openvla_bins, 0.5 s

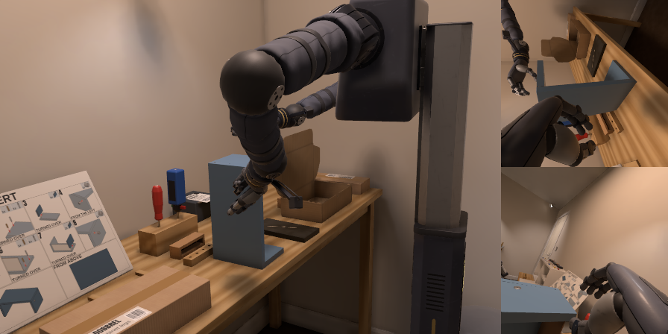R -10 -84 1430, -47 77 -43, -67 -63 -40, 46, tips 15 16 124, 21 77 126, 5 78 126, -13 77 121, -28 80 109. L -37 101 1175, -65 64 41, -39 19 -90, 15, tips 15 -32 125, 24 -61 125, 6 -62 125, -10 -40 66, -22 -39 60. Base. Camera 569, -4 -97 -23

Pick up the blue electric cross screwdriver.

42 134 162 151 212 66 125 128 128 128 128 128 128 128 128 128 128 128 128 128 128 128 188 134 148 141 141 190 39 128 128 128 128 128 128 128 128 128 128 128 128 128 128 128 128 128 128
